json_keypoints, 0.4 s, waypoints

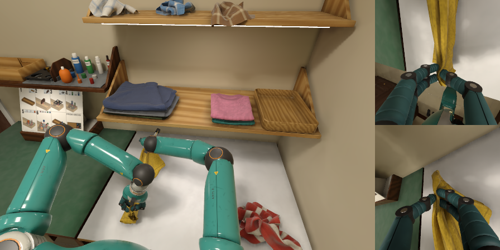R 683 123 917, 67 37 -64, 0 -86 -51, 0, tips 0 -11 146, 12 6 148, -12 7 147. L 346 96 887, 0 38 -92, 1 -92 -38, 0, tips 0 12 145, 12 -5 147, -12 -4 147. Base. Camera -28 -193 1601, 79 11 -60, 14 -99 -1
{"right": {"points": [603.1, 77.6, 994.1, 683.2, 131.2, 921.9, 683.1, 114.0, 911.8], "thumb": [0.0, -11.0, 146.1], "index": [11.5, 5.7, 148.0], "middle": [-11.5, 6.7, 146.5]}, "left": {"points": [345.6, 50.6, 997.9, 346.2, 87.2, 883.1, 346.0, 105.7, 890.8], "thumb": [0.0, 12.4, 144.5], "index": [11.5, -4.7, 147.0], "middle": [-11.5, -4.3, 146.6]}, "base": [0.0, 0.0, 0.000]}

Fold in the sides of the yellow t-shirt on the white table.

{"right": {"points": [601.4, 77.8, 996.3, 683.7, 131.9, 926.9, 683.6, 114.8, 916.5], "thumb": [0.0, 19.0, 128.2], "index": [11.5, -19.6, 133.9], "middle": [-11.5, -14.8, 134.8]}, "left": {"points": [344.9, 50.7, 999.6, 345.9, 88.3, 885.2, 345.7, 106.8, 893.0], "thumb": [0.0, -14.0, 129.9], "index": [11.5, 17.9, 134.8], "middle": [-11.5, 16.8, 134.6]}, "base": [-0.1, 0.0, 0.000]}
